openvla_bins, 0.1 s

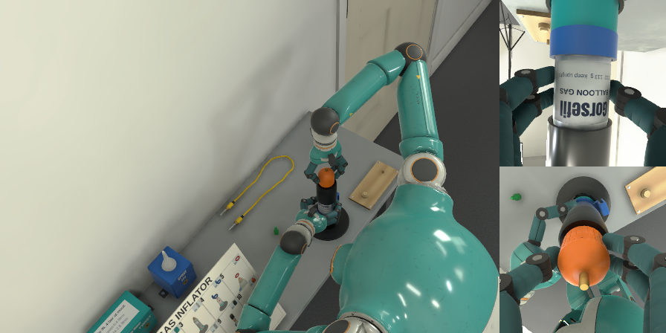R 214 25 1692, 11 59 80, 91 -38 15, 36, tips 0 -27 145, 12 25 146, -12 27 146. L 228 109 1799, 47 -43 77, -87 -33 36, 41, tips 0 29 145, 12 -30 146, -12 -29 146. Base. Camera 1637, -11 -60 -80

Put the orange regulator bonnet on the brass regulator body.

128 128 128 133 152 160 43 128 128 128 128 128 128 128 128 128 128 128 128 128 128 128 53 128 128 128 128 128 128 128 128 128 128 128 128
